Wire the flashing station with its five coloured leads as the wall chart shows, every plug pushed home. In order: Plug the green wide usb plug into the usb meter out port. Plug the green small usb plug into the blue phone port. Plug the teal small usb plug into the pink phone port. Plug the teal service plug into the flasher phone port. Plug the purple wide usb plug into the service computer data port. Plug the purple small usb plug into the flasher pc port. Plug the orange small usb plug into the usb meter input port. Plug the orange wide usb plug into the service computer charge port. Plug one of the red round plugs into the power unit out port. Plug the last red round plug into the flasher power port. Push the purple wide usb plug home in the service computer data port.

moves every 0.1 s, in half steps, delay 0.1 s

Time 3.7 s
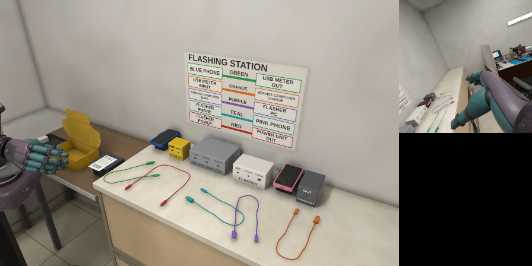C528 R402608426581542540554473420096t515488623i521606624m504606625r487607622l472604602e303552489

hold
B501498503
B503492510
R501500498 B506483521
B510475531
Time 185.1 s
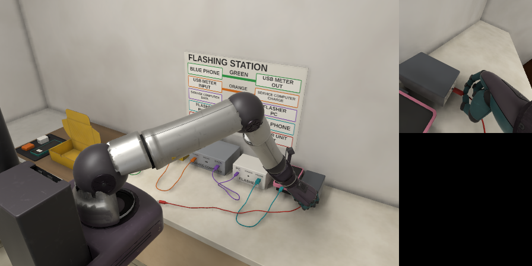C528 R594688465513595529588503452000t517540606i521555609m507545563r490543556l478542551e526573415

R503496513
hold
hold
R500496506
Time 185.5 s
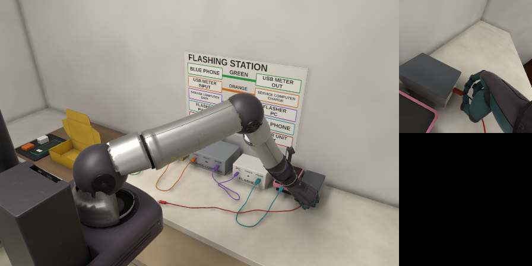C528 R594688465513595529588503452000t517539606i521554609m507545563r490543556l478542551e526573415

R500498500
R499498498
R497498495t502510495
Rt502506496i500493495m500499502r500499502l500499501
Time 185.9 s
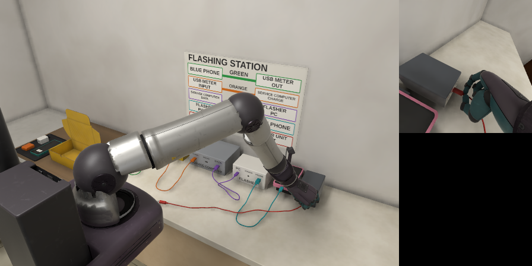C528 R594688465513595530588503453000t517539606i521554609m507545563r490543556l478542551e526573415

R497498497t501499499i498500497m500498507r500498506l501499503
Rt501494500i498506499m500499507r500497507l501498507
Rt500493500i498507499m500500506r500499507l501499505
Ri498507501m499500506r500500505
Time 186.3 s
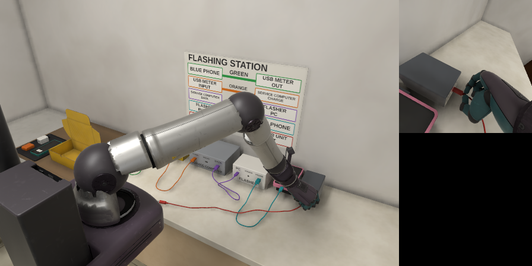C528 R594688465512595530588503453000t518537606i519557607m507543569r490540562l479540555e526573415

Ri499503500l500500502
Rm500500503
Ri500499500l500500502
hold
hold
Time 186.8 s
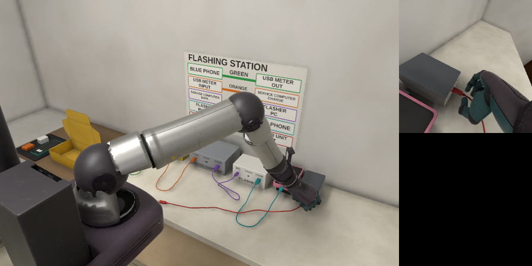C528 R594688465512595530588503453005t517532606i518562608m507543574r490540566l479540559e526572414

R495490495502500499500t500501500
R492482492503500497500
R488470484506500493500
R481462480511498491500t500503500i500497500
R471464477520496487500t500502499i500498499e496454468
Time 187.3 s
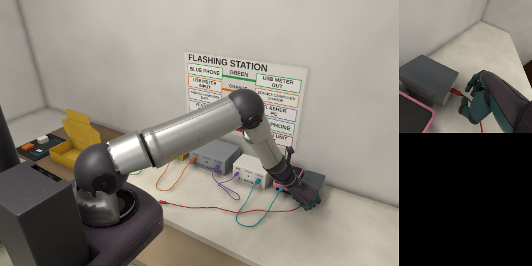C528 R594686464514594531588502453004t517533606i518561608m507543574r490540566l479540559e526570414

R463472475527492485500t500502500i500497500
R455484475533488484500t500502499i500497499m500500499
R450488480537486485500t500501501i500499501m499500500
R439494487535480487500t500502499i500497499
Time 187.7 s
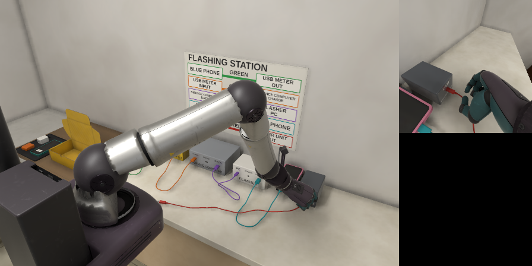C528 R589681460521588544590501456001t517535606i518558608m507543574r490540566l479540559e526563406

R429494495530474490500t500499501i500500501m500500501
R414496503520466495500t500500501
R402498510511460499500t500499501
R395500513506456502500i500501500
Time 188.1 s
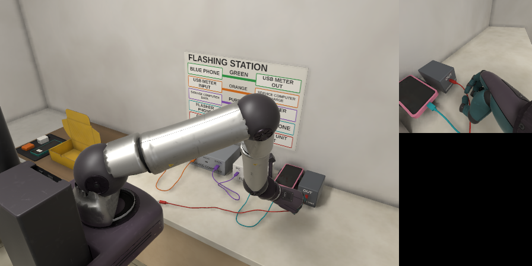C528 R578679459518577561595502469000t517536606i518557608m506543574r490540566l479540559e530565391

R391502513501454502500
R389502513499454502500
R388502515499452502500
R388502515499452502500
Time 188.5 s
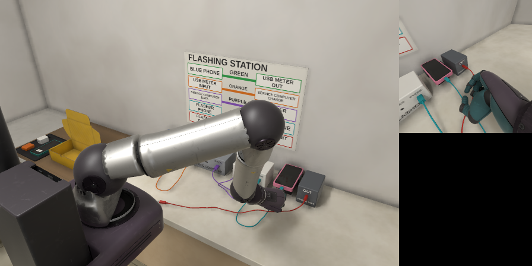C528 R559680462501577564600503495000t517536607i518558608m506543574r490540566l479540559e530566384

R389504513499452502500
R389504513498454501500
R389502513498454501500e503512482
R388502515498452501500
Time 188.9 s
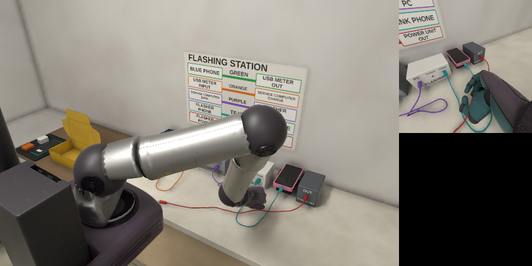C528 R542680464485577562598503519000t517536607i518558608m506543574r490540566l479540559e530567379

R388502515499452502500
R389502513498452501500
R389502513498454501500
R388502515498454499500
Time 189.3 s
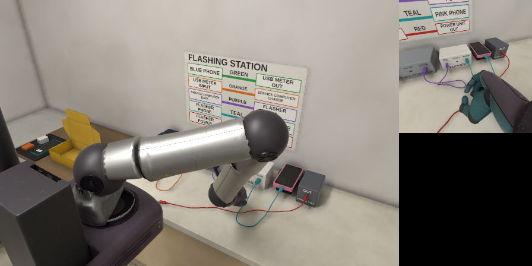C528 R520681467467578553588505548000t517536607i518558608m506543574r490540566l479540559e531568378

R388502515498454499500
R388504515498452499500
R391506513496454499500
R393512512493454494500
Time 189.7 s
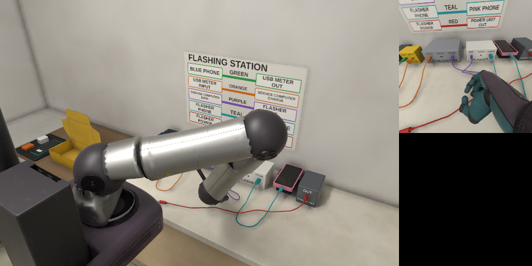C528 R501682469454579541571505570000t517536607i518558608m506543574r490540566l479540559e532570382

R395518511490456491500
R398522509489458487500
R400524508490458485500
R403524506490460483500
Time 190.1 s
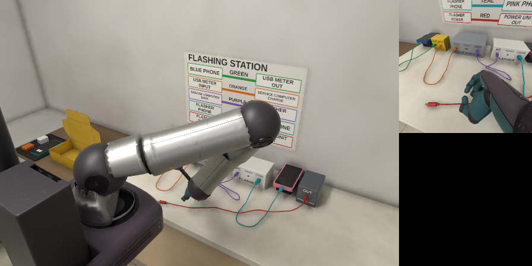C528 R483685470449582524551506586000t517536607i518558608m506543574r490540566l479540559e530569396

R409524506490462483500
R426520505494470486500
R447514504497478489500
R471506500498488493500
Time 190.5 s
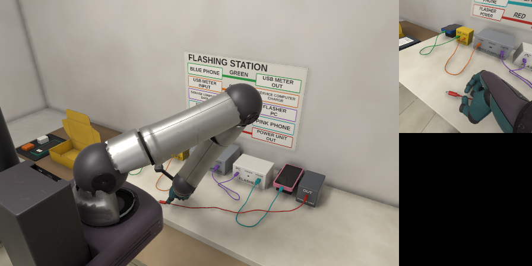C528 R468689471453588509531507595000t517536607i518558608m506543574r490540566l479540559e524567417

hold
hold
hold
R502506501
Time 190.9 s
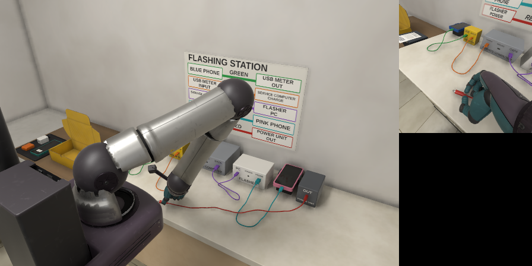C528 R464690471456589505527507596000t517536607i518558608m506543574r490540566l479540559e521567422

R505514505
R506524508499500502500
R508530510
R506530508499502502500
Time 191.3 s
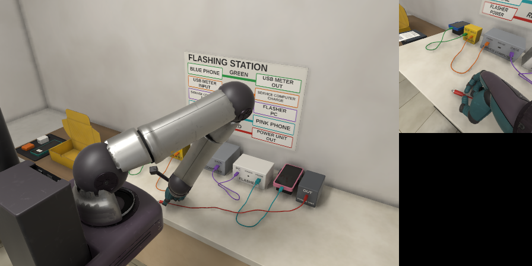C528 R465692472455589505526508596000t517536607i518558608m506543574r490540566l479540559e522569422

R505526505
R501520502
R500514500
R496508499
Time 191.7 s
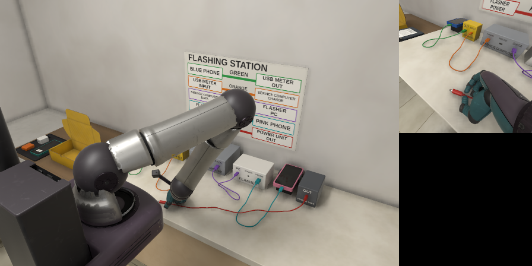C528 R466697474455589505527508596000t517536607i518558608m506543574r490540566l479540559e523574423

R492504500
R490504499
R490506499
hold
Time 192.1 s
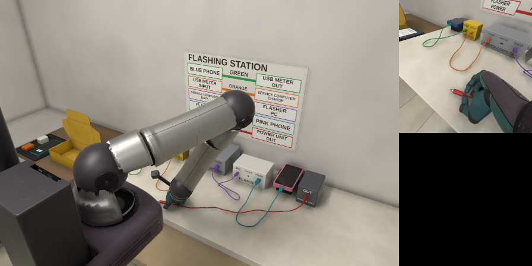C528 R465698474455589505527508596000t517536606i519557607m506543574r490540566l479540559e522575424

R494504498
R494504498500500500500t500504500i500497502
hold
Rt500499500i499502501
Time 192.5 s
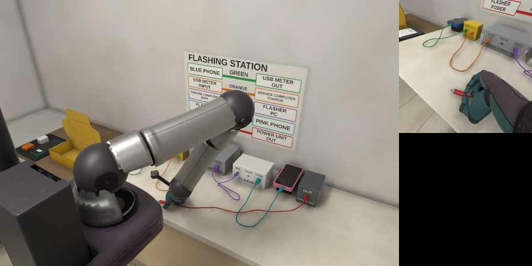C528 R465698474455589506527508596000t517536606i519557606m506543574r490540566l479540559e522575425

Rt500503498i500499499m500500499r500500499
Rt501507496i501495497m500500497r500500497l500500498
R497504497t501509495i501493497
Rm500500497r500500497l501500497
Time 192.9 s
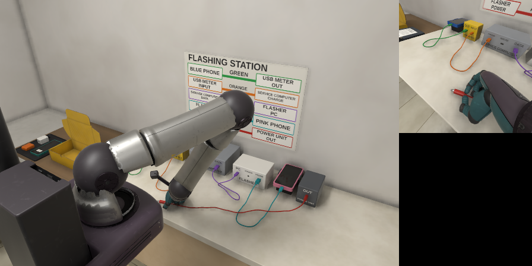C528 R464698474455589506527507596000t517536606i519556606m507543573r490540564l478540558e522575425

R497500497m500500497r500500497
R497494497m500500497l501501498
R497486497m500500497r500500497l500500498
R497478497
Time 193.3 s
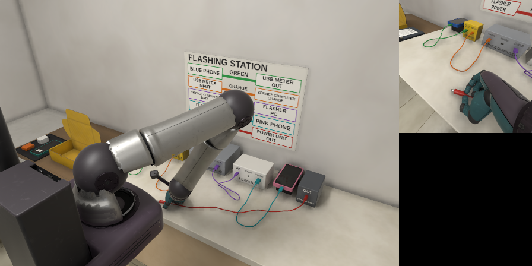C528 R464698474455589506527508596000t517537606i519557607m507544569r490540561l479540555e522575425

R499470498t501506498i501494497m500500497r500500497l500500498
R499468498t501503499i501496498m500500497l500501498
R501470498m500500497r499501498l500501498
R499476498m500501498
